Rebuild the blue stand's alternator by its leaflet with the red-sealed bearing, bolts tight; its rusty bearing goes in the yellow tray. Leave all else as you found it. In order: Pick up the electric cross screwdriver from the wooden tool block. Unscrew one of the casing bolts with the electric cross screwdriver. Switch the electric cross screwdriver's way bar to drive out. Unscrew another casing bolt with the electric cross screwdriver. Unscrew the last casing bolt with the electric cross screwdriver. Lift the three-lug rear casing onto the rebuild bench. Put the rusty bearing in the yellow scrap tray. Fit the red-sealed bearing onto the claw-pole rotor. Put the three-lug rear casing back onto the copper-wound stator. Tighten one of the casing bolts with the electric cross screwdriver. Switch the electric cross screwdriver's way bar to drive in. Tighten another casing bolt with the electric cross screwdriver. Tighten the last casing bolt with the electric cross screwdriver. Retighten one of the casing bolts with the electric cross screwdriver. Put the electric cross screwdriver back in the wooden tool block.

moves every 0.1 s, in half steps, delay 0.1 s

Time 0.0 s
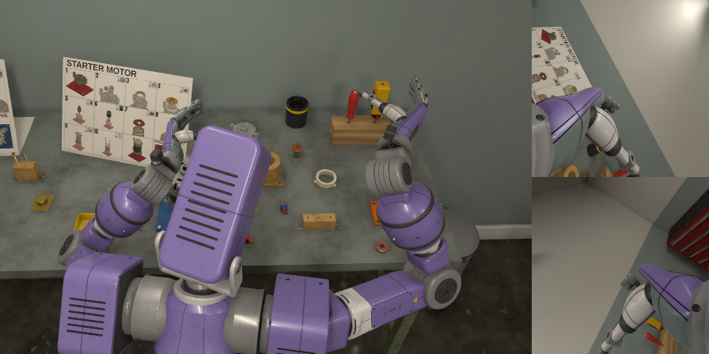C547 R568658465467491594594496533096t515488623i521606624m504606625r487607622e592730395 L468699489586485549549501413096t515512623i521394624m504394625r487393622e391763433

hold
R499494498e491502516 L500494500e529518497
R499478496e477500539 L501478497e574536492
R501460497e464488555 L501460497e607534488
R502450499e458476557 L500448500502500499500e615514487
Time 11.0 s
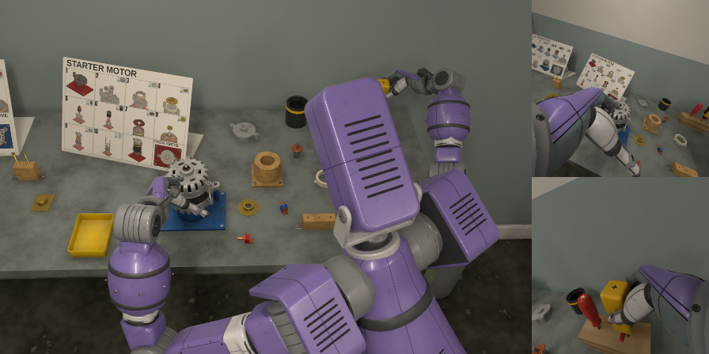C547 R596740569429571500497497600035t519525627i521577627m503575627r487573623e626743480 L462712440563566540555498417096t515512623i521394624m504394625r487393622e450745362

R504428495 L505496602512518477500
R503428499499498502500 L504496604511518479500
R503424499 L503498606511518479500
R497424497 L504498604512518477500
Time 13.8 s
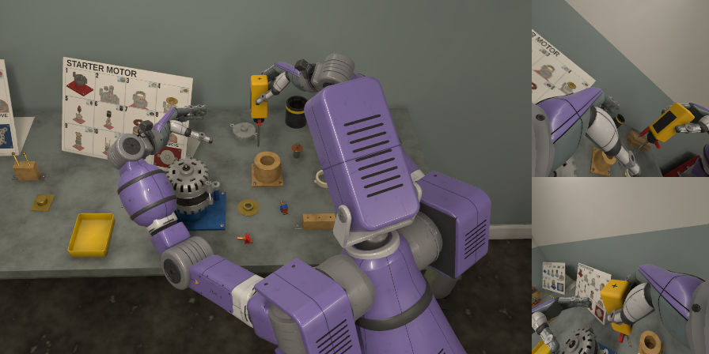C547 R499692503429570490481496598035t520526627i521577627m503575628r487573623e578723492 L466709495595526520520500402096t515512623i521394624m504394625r487393622e462733408

R448486465
R477494484
hold
R500498500
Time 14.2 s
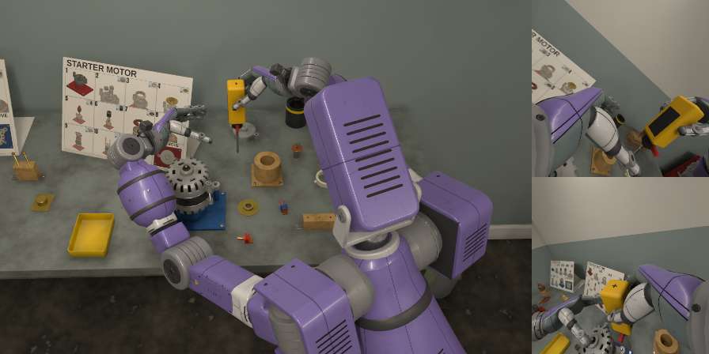C547 R487690495430570488480496598035t520526627i521577627m503575628r487573623e567719490 L466709495595526520520500402096t515512623i521394624m504394625r487393622e462733407

hold
hold
L528498505
L554498510
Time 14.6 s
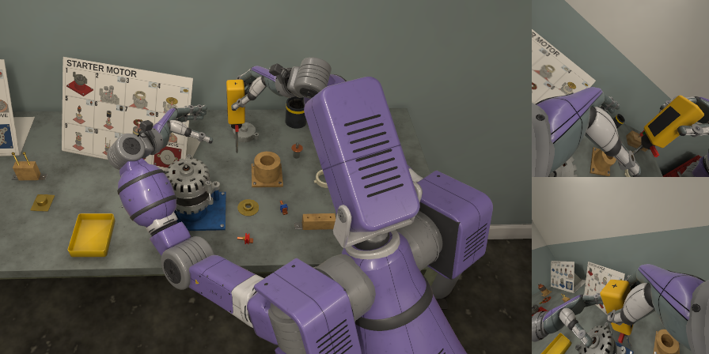C547 R487690495430570488480496598035t520526627i521577627m503575628r487573623e567719490 L466709495595526520521500402096t515512623i521394624m504394625r487393622e462733407

L570500514e510526498
L565498515e506520496
L552498516e502510496
L535498515e499498502
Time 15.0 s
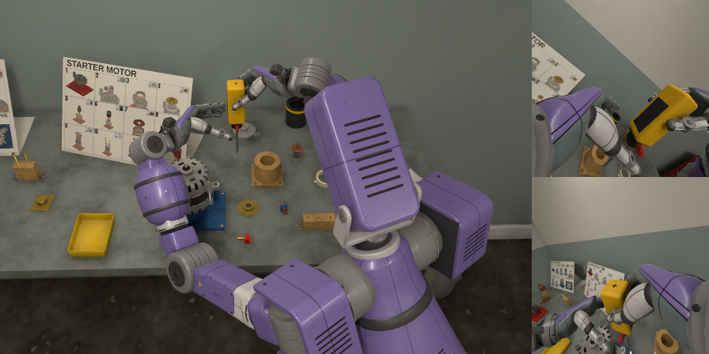C547 R487690495430570488480496598035t520526627i521577627m503575628r487573623e567719490 L480708498594526520520500402096t515512623i521394624m504394625r487393622e464738407

L516500518e498490504
L505500519
L500502522
L498502521
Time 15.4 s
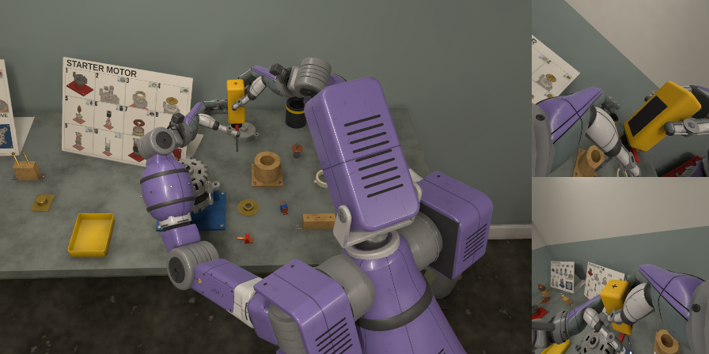C547 R487690495430570489480496598035t520526627i521577627m503575628r487573623e567719490 L483708501595526520520500402096t515515622i521394624m504394625r487393622e464737408

L498500521t501495502
L499500517
L499500513
Lt501493503
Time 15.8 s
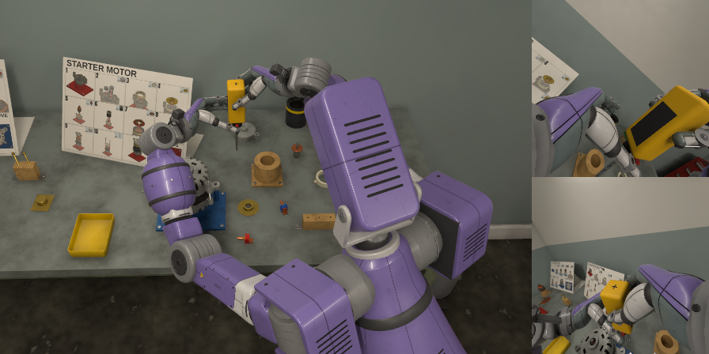C547 R487690495430570489480495598035t519526627i521577627m503576628r487574624e567719490 L482709505595526519520500402096t514517621i521394624m504394625r487393622e466734411

Lt501491503
Lt502490504
Lt502489504
Lt502489504
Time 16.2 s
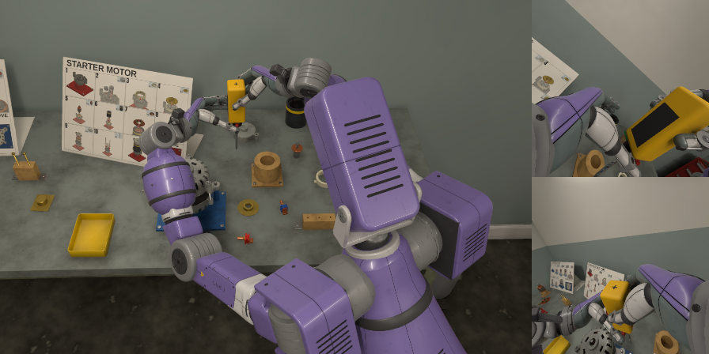C547 R487690495430570489480495598035t518526627i521577627m503576628r487574624e567719490 L482709505595526520520501402096t514516621i521394624m504394625r487393622e466734412

L499500497t502488504
L500498480
L497498462t503488504
L482498455
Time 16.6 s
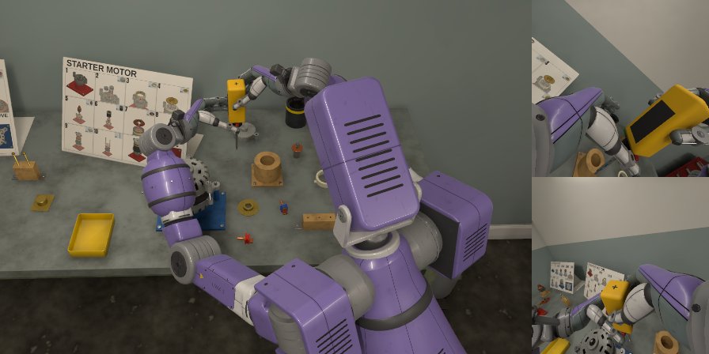C547 R487690495430570489480495598035t519526627i521577627m503576628r487574624e567719490 L482709503595526520520501402096t515510624i521394624m504394625r487393622e465735410

L463498460
L442500469497500501500t499505498
R497500497 L428504474497498503500t498508498
R473506476500496500500 L421510466496496509500t498508498
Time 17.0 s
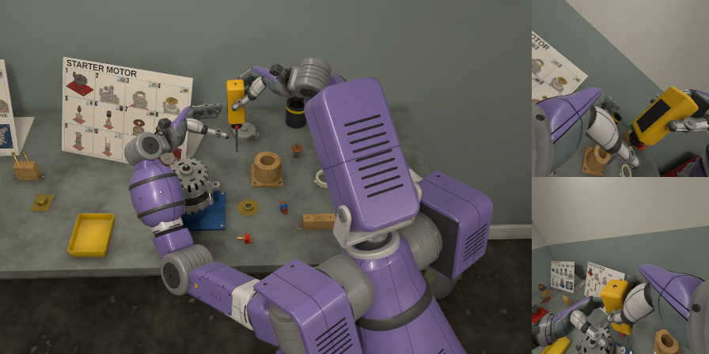C547 R487690495430570488480496598035t520526627i521577627m503575628r487573624e567719490 L474708496594527520521500402096t517506625i521394624m504394625r487393622e462737405

R448512454501492498500 L418518457496492514500
R432516441503492499500e460494483 L416522447494490519500
R432516441503492499500e475480492 L418526443491488522500
R441518449502492501500e486472496 L420526442490486524500
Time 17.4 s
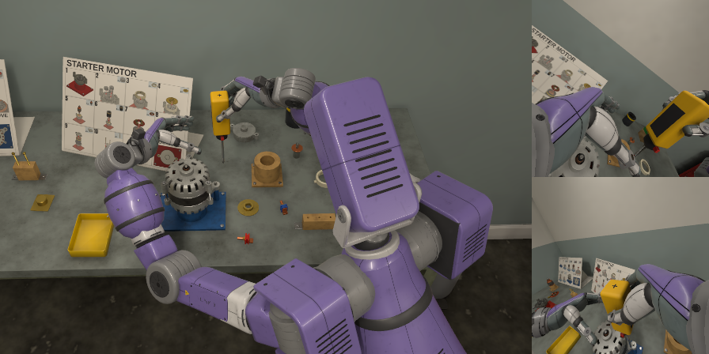C547 R476693486431571486475495597035t520526627i521577627m503575628r487573624e561719487 L456713487590537525527499404096t515512623i521394624m504394625r487393622e456734399

R452520460502494501500e490478498 L420528442492486523500
R472522475e493498497 L418530441492486523500
R488524488500498500500 L417530439490486524500
R499514497 L421526440490486524500
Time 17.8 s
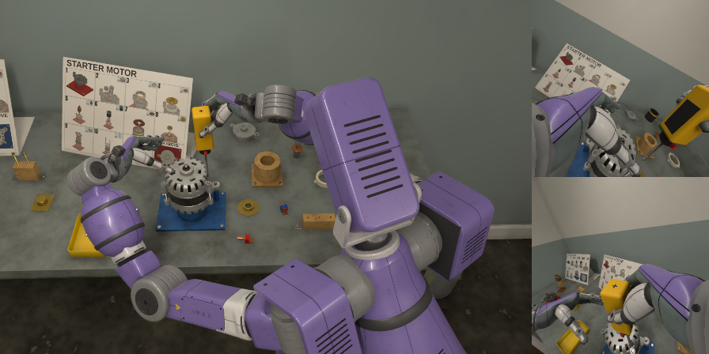C547 R467697478431571484472494596035t520526627i521577627m503575628r487573624e558715486 L439719475579553531537498407096t515512623i521394624m504394625r487393622e450732388

L420530442490486524500
L422530443492488525500
R500498500 L424528444492488523500
L450518464494492515500
